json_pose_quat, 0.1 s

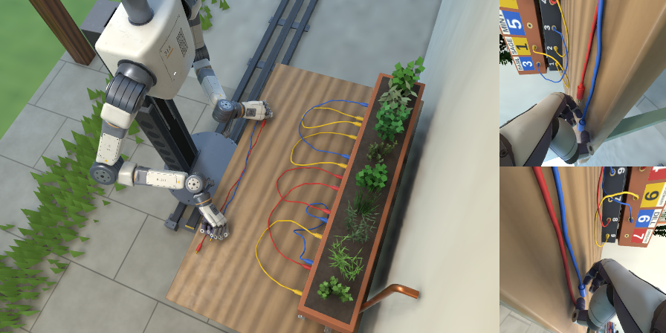R 349 -467 3, -7 -74 -67, 100 -9 0, 15, tips 16 26 106, 17 67 108, 6 43 75, -10 41 66, -21 39 60. L 352 120 2, 1 74 -67, -100 1 0, 15, tips 17 -26 106, 17 -68 108, 6 -44 75, -10 -40 66, -22 -39 60. Base. Camera 746 -736 1422, -23 37 -90, 94 32 -10
{"right": {"position": [0.349, -0.467, 0.003], "rotation": [0.276, 0.675, 0.614, -0.301], "gripper": 0.015, "thumb": [0.016, 0.026, 0.106], "index": [0.017, 0.067, 0.108], "middle": [0.006, 0.043, 0.075], "ring": [-0.010, 0.041, 0.066], "little": [-0.021, 0.039, 0.060]}, "left": {"position": [0.352, 0.120, 0.002], "rotation": [0.289, -0.643, 0.649, 0.286], "gripper": 0.015, "thumb": [0.017, -0.026, 0.106], "index": [0.017, -0.068, 0.108], "middle": [0.006, -0.044, 0.075], "ring": [-0.010, -0.040, 0.066], "little": [-0.022, -0.039, 0.060]}, "base": [0.000, 0.000, 0.000]}

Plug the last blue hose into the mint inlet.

{"right": {"position": [0.348, -0.461, 0.002], "rotation": [0.275, 0.676, 0.614, -0.301], "gripper": 0.009, "thumb": [0.017, 0.029, 0.107], "index": [0.018, 0.062, 0.108], "ring": [-0.010, 0.041, 0.065], "little": [-0.021, 0.039, 0.059]}, "left": {"gripper": 0.009, "thumb": [0.018, -0.030, 0.106], "index": [0.017, -0.063, 0.108], "ring": [-0.010, -0.040, 0.067], "little": [-0.021, -0.039, 0.060]}}
